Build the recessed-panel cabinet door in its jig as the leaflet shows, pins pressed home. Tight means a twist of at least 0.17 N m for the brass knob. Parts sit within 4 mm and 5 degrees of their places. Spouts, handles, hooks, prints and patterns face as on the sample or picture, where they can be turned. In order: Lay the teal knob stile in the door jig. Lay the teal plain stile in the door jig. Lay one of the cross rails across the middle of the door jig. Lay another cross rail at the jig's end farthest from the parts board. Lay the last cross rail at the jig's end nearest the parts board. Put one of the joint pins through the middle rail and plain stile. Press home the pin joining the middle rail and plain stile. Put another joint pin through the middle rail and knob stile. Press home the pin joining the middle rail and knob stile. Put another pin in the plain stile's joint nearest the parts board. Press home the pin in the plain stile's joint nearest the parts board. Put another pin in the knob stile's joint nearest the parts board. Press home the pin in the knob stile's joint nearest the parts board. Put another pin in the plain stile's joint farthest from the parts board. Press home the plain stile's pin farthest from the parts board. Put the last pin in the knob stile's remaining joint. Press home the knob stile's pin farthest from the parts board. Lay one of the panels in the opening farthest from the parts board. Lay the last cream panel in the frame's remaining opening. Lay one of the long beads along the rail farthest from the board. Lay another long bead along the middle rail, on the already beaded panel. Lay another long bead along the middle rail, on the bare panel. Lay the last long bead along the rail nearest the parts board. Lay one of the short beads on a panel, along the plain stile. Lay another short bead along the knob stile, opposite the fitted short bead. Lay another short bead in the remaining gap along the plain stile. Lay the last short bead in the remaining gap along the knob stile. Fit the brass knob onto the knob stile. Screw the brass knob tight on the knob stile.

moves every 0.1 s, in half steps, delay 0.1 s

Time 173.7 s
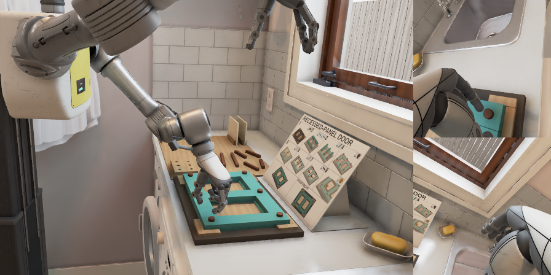C516 R543506459500600500600500495103t509490633i525612635m507613635r489613631e469494400 L510617488483598512419479554026t514478629i517417632m506453594r489459580e468583578

Li506485499m502445520r500440532
Lt499509499i504495499m502473503r501461507
Lt499504499m501490500r501480499
Lr501489499
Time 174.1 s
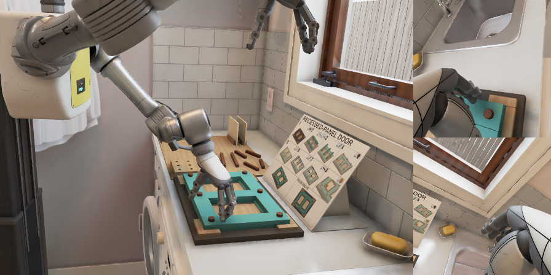C516 R543506459500600500600500495103t509490633i525612635m507613635r489613631e469494400 L510618488483598512419479554101t509508634i524389635m506391635r488398632e468583578

L497488503t501496500i500502500m500504500r500504499
L497468501t501492500i500505500m500509499r500511500e516484498
L501446513t502489501i500508500m500511500r500511500e525476509
L503430537t502490500i501505499m500510500r500508500e545456536
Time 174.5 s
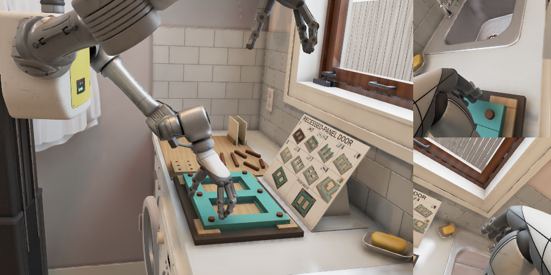C516 R543506459500600500600500495103t509490633i525612635m507613635r489613631e469494400 L510614488483598511419479554095t509505634i524394637m506393635r488396631e470581578

L506424560500498500500t502489500m500510500r500509500e562432567
L509424577500496500500t502489500i500504499m500511500r500510500e562420587
L511440593498492499500t502489500i500507499m500511500r500511500e537444589
L511462603499484497500t502489500i500510499m500511500r500511500e504482588
